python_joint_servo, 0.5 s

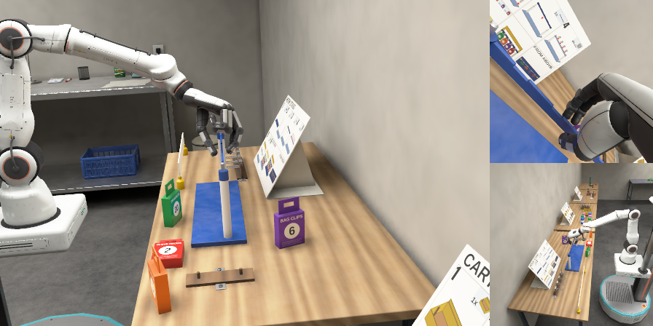R joints -8 2 111 -54 39 23, 654 -10 204, 8 -36 -93, 100 -1 9, 26, tips 21 43 176, 33 90 178, 9 90 178, -14 57 87, -31 57 78. Torso joints 403. Base. Camera 607 -1439 616, 8 95 -31, 99 -10 -5
arm.servo_j([-0.142, 0.030, 1.939, -0.944, 0.677, 0.399])
arm.gripper.move(0.026)
arm.move_thumb(0.021, 0.043, 0.176)
arm.move_index(0.033, 0.090, 0.178)
arm.move_middle(0.009, 0.090, 0.178)
arm.move_ring(-0.014, 0.057, 0.087)
arm.move_little(-0.031, 0.057, 0.078)
torso.move(0.403)
base.move(0.000, 0.000, 0.000)

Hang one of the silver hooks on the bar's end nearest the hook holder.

arm.servo_j([-0.157, 0.025, 1.888, -0.915, 0.736, 0.336])
arm.gripper.move(0.027)
arm.move_thumb(0.021, 0.042, 0.176)
arm.move_middle(0.009, 0.091, 0.178)
arm.move_ring(-0.014, 0.057, 0.093)
arm.move_little(-0.030, 0.057, 0.084)
